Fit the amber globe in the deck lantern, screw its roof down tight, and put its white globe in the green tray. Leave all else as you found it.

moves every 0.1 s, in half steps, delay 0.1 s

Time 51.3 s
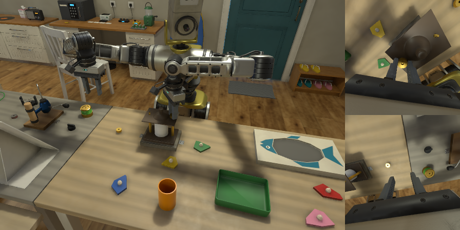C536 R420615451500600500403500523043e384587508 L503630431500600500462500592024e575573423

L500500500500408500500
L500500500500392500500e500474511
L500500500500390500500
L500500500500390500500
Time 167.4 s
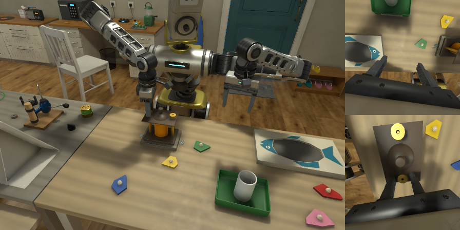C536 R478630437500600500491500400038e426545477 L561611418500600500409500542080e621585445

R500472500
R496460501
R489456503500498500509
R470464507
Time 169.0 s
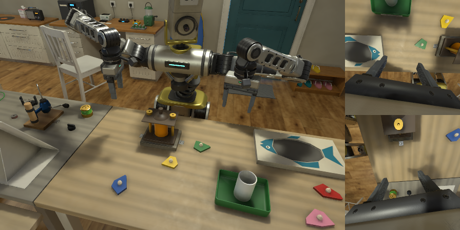C536 R446611445500600500491500400080e400555500 L561611418500600500409500542080e621585445

hold
hold
hold
hold
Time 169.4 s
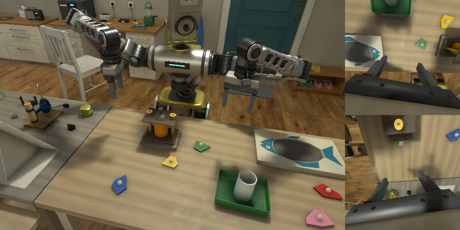C536 R446611445500600500491500400080e400555500 L561611418500600500409500542080e621585445

hold
hold
hold
hold
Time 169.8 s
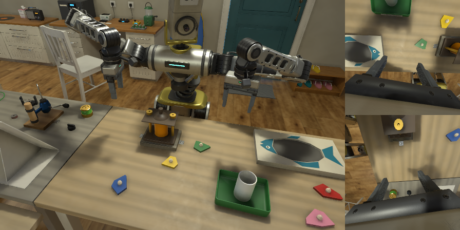C536 R446611445500600500491500400080e400555500 L561611418500600500409500542080e621585445

done
